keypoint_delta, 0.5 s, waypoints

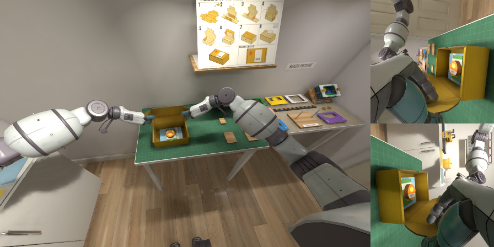R 17 532 554, -50 65 57, -78 -5 -62, 31, tips 21 27 153, 29 75 155, 6 81 154. L -225 533 512, 28 65 71, -95 5 32, 30, tips 22 -27 154, 30 -74 155, 6 -81 154. Base. Head -9 49. Camera 687, 0 75 66, 100 0 0

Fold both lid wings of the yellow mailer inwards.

R474504467529496512548501547t500502500i500490500m500500500 L537504478469496499439501524t500495499i500509500m500499500 B500500500 E500500
